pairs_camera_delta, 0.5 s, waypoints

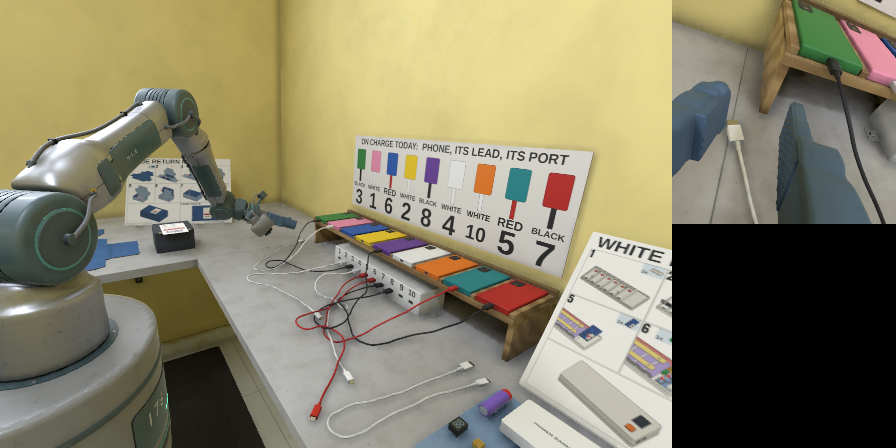R -157 1 1185, 85 25 45, 42 17 -89, 40. Base. Camera 426, 4 -96 -28

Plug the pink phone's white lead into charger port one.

position x=+16 y=+35 z=+29 rotation rx=+0.7 ry=-11.5 rz=-3.4 | base forward=+0 left=+0 turn_left=+0.0
